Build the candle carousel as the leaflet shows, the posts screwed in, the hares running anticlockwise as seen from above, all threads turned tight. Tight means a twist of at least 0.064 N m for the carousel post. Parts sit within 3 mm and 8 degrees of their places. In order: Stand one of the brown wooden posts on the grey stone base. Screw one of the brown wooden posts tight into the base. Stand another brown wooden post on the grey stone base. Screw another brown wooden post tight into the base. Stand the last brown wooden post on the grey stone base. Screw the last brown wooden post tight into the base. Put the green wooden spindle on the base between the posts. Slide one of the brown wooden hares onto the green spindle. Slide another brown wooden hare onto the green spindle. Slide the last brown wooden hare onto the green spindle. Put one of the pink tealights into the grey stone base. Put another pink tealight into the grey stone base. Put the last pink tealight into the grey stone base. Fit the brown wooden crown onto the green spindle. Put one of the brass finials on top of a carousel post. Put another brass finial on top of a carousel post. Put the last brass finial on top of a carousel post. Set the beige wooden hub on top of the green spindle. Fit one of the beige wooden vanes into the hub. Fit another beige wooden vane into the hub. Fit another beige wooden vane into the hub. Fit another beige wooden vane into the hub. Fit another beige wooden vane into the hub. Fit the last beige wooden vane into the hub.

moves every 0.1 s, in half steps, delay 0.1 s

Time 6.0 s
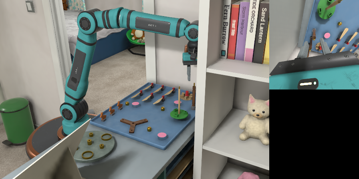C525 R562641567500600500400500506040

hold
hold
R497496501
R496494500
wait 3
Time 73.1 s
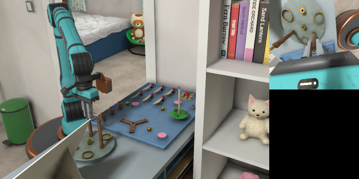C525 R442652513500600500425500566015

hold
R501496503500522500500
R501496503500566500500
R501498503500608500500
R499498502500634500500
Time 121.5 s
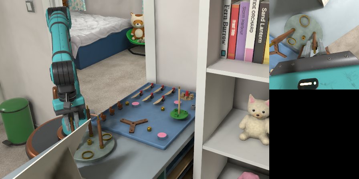C525 R430652491500600500409500459024

R499498502500458500500
R499498502500414500500
R498498504500376500500
R498496504500360500500
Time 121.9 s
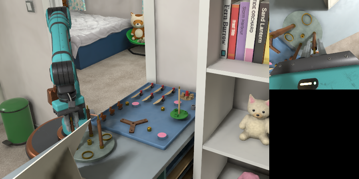C525 R430652491500600500424500435023

R500496504500356500500
R501496503500354500500
R501498503500354500500
R499498502498354499500
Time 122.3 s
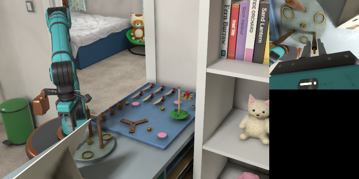C525 R430652491500600500486500401023

R499498502498356499500
R499496502498356499500
R499496502500356500500
R499496502500354500500
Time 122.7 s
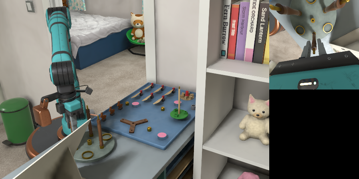C525 R430652491500600500572500430023

R498498504500354500500
R500498504498354499500
R500496504498356499500
R499496502498356499500
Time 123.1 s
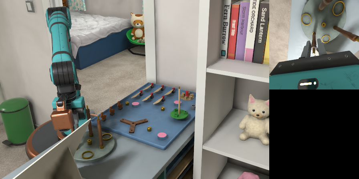C525 R430652491500600500600500507023

R499496502500356500500
R499498502500354500500
R499498502500354500500
R499498502501354498500
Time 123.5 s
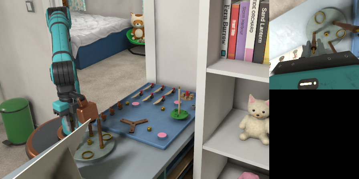C525 R430652491500600500562501579023

R499496502501356498500
R499496502500356500500
R499496502500356500500
R500498504500360500500
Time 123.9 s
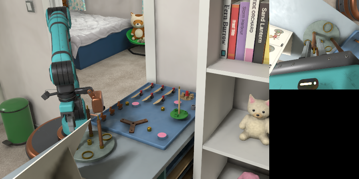C525 R430652491500600500483500599023

R501498503502396501500
R499498502500442500500
R499496502
R498496504500496500500
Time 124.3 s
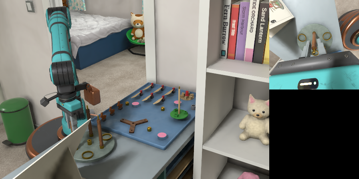C525 R430652491500600500434500575023

hold
hold
R499498502500500500477
hold
hold
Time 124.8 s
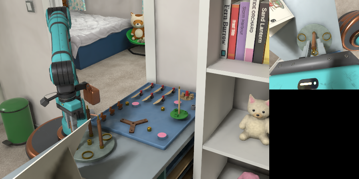C525 R430652491500600500433500574015

hold
R501498503500522500500
R501498503500566500500
R501498503500608500500
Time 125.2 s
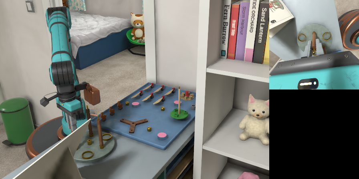C525 R430652491500600500437500578014

R499498502500634500500
R499498502500642500500
R498498504500644500500
R498498504500644500500
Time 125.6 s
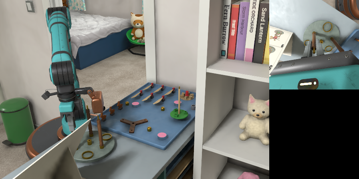C525 R430652491500600500507500600014

R500498504500644500500
R500498504500646500500
R500498504500646500500
R500498504500646500500
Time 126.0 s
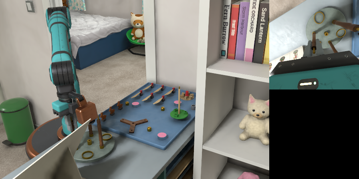C525 R430652491500600500578500562014

R500498504500644500500
R500498504500644500500
R500498504500644500500
R500498504500646500500
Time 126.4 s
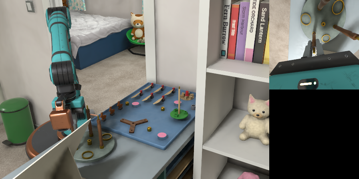C525 R430652491500600500599500483014

R500498504500646500500
R500498504500646500500
R501498503500644500500
R503498504501644498500
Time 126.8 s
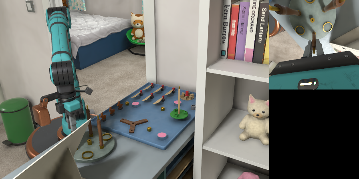C525 R430652491500600500553500415014

R503498504501644498500
R503498504501646498500
R501498503501646498500
R501498503501646498500
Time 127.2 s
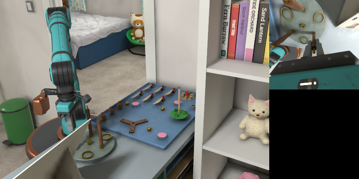C525 R430652491500600500473500404014

R501498503500644500500
R501498503500624500500
R501498503500580500500
hold
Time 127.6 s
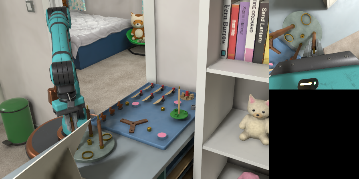C525 R430652491500600500417500445014

hold
hold
hold
R501498503500500500510
R501498503500500500509
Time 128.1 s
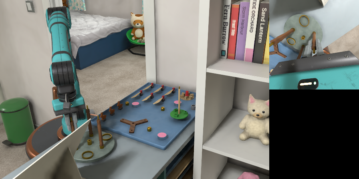C525 R430652491500600500409500459014

hold
hold
R499496502498494499500
R499498502498458499500
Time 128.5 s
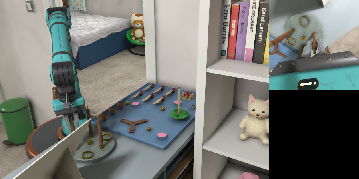C525 R430653491500600500409500459023

R499498502500412500500
R499498502500376500500
R501496503500360500500
R500496504500356500500
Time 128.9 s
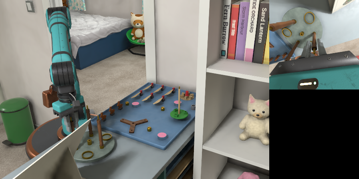C525 R430653491500600500438500421023

R500496504500354500500
R499498502500354500500
R499498502500354500500
R499498502498354499500
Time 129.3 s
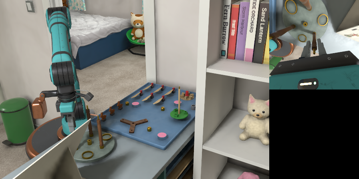C525 R430653491500600501517501401023

R498496504498354499500
R498496504498356499500
R499496502500356500500
R501496503500356500500
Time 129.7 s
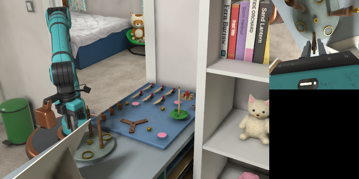C525 R430653491500600500585500447023

R501498503500354500500
R498498504498354499500
R498498504499354497500
R499496502501356498500
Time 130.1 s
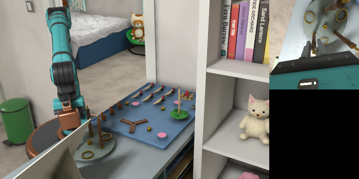C525 R430653491500600500596500528023

R499496502500356500500
R499496502500356500500
R499496502500354500500
R499496502500354500500
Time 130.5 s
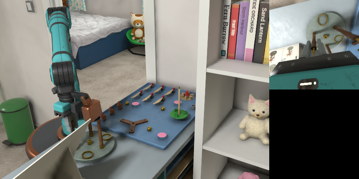C525 R430653491500600500544500590023

R499498502500354500500
R501498503500356500500
R501498503500360500500
R501498503500398500500
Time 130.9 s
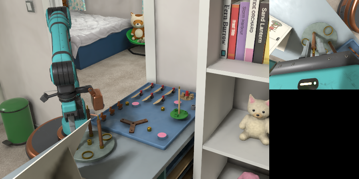C525 R430653491500600499463500593023

R499498502502442501500
hold
hold
hold
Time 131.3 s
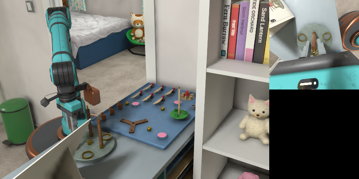C525 R430653491500600500433500574023

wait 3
R498496504
hold
hold
R498496504498500499477
hold
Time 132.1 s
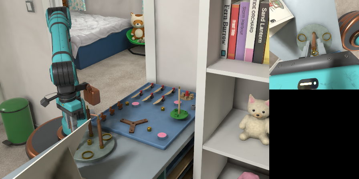C525 R430653491500600500433500574023

hold
hold
R498496504500520500500
R498496504500564500500
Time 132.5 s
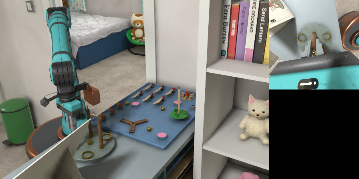C525 R430653491500600500433500574014

R498496504500608500500
R498496504500636500500
R498496504500644500500
R498496504500646500500
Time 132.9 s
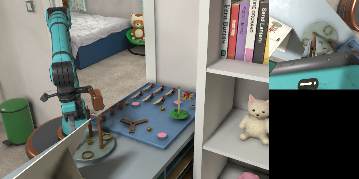C525 R430653491500600500485500599014

R498496504500646500500
R498498504500646500500
R498498504500646500500
R498498504500646500500
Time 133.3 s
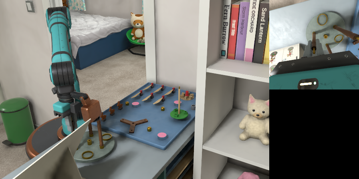C525 R430653491500600500563500577014

R500498504500646500500
R500498504500646500500
R500498504500646500500
R500498504500648500500
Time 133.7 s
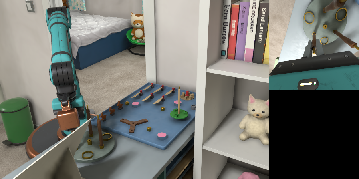C525 R430653491500600500600500505014

R500498504500648500500
R500498504500648500500
R500498504500646500500
R500498504500646500500
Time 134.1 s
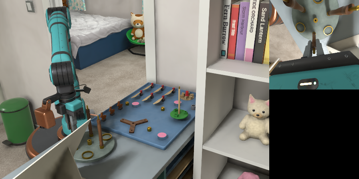C525 R430653491500600500570500429014

R500498504500646500500
R500498504500646500500
R500498504500646500500
R500498504500646500500
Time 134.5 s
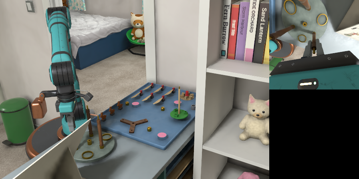C525 R430653491500600500505500400014

R500498504500648500500
R500498504500648500500
R500498504501628498500
R501498503501584498500
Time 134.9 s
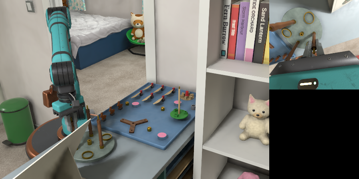C525 R430653491500600500423500437015

hold
hold
hold
R501498503500502500500
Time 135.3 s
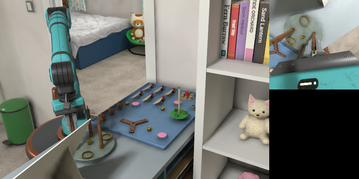C525 R430653491500600500409500458014

R501498503500502500510
R501498503500502500509
hold
R498496504
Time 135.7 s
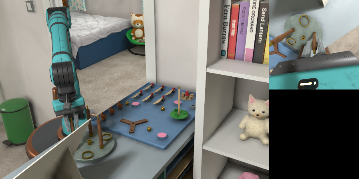C525 R430653491500600500409500459023

hold
R498488504
R499480502
R499462502
R499448502
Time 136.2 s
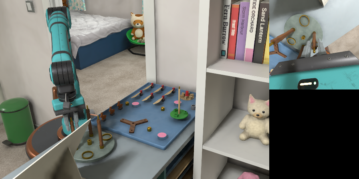C525 R430652491500600500409500459023

R503432504
R508424506500498500500
R527418516500490500500
R552416529500482500500
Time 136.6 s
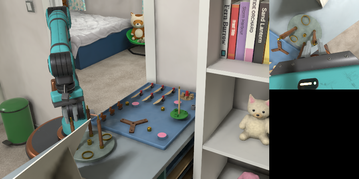C525 R430642491500600500409500459023

R586422547500470500500
R614432559500462500517
R631446568500456500500
R640458573500454500500
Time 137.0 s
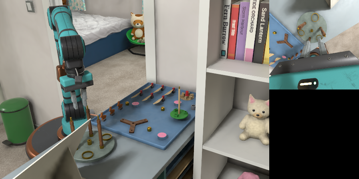C525 R439631496500600500414500449026

R644468575501454498500
R647474576501454498500
R649480577501454498500
R649486577501456498500
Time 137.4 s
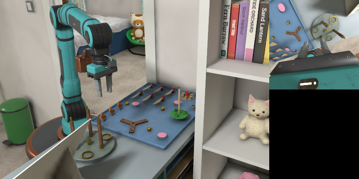C525 R466624509499600500432500427040

R649490577501456498500
R649494577501456498500
R649496577501456498500
R648500579501454498500
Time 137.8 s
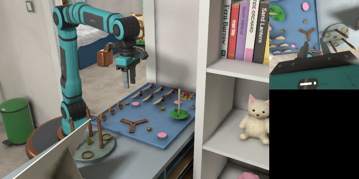C525 R490622521499600500453500412040

R649506577501454498500
R649512577501454498500
R647522576501452498500
R642532574499452497500
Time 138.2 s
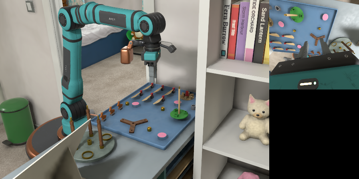C525 R515623534499600500477500403040

R624546564499458497500
R601556552501466498500
R567554535501478498500
R537546519
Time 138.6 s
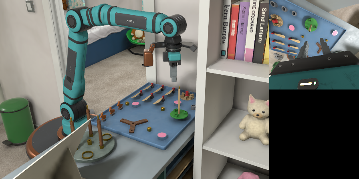C525 R536629544500600500502500400040

R515526510
hold
R499502502500498500500
hold
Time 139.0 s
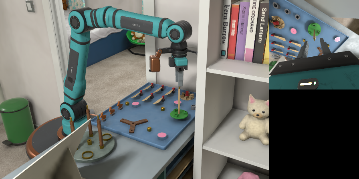C525 R541635547500600500507500400040

hold
hold
R499498502
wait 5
R498506499500500500491
